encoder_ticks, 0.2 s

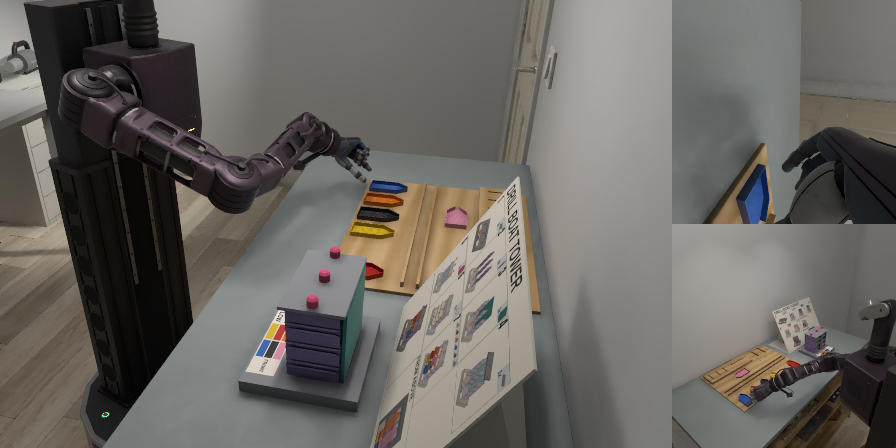R joints 62 -12 -87 92 24 -54 -16, 392 323 871, 70 24 -67, -33 94 -1, 37, tips 13 5 105, 13 74 105, 5 37 62, -8 34 55, -18 33 50. Torso joints 599. Base. Camera 1027 -810 1419, -47 75 -47, 84 54 1
2751,1910,1058,3091,2323,1431,1871,37,13,5,105,13,74,105,5,37,62,-8,34,55,-18,33,50,599,0,0,2048

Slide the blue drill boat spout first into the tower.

2743,1880,1053,3048,2314,1448,1867,38,13,6,105,13,74,105,6,37,62,-8,34,55,-17,33,49,599,0,0,2048
